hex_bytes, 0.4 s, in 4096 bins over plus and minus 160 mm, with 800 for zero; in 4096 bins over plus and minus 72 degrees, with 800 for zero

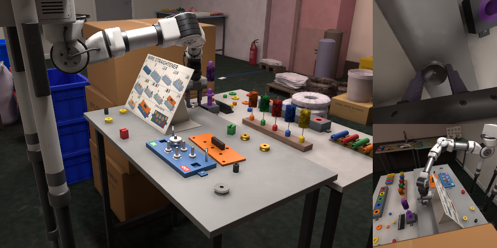R 33 501 1461, 0 100 0, 92 0 40, 43. Base. Camera 550, 0 38 93, 100 0 0

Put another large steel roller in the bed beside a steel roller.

3898527477F8804877B32800800800
